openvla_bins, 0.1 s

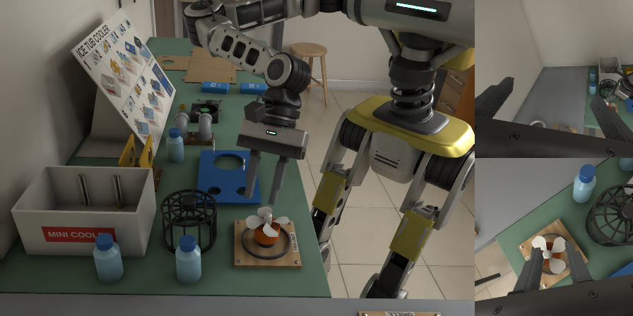R 41 62 662, -21 98 7, -93 -22 29, 32. L 382 -175 369, -91 40 -14, -21 -12 97, 110. Base. Camera 518, 4 -84 -54

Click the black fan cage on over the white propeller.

114 119 130 118 122 130 93 128 128 128 128 128 128 255 128 128 128
